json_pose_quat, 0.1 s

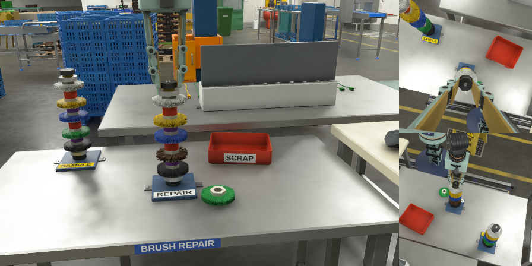R 777 442 312, 0 0 -100, 8 -100 0, 40. Camera -149 468 505, 93 -10 -35, -12 -99 -2
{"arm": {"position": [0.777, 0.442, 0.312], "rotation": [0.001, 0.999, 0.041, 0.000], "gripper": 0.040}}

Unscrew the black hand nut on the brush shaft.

{"arm": {"rotation": [0.001, 0.976, 0.218, 0.000], "gripper": 0.030}}
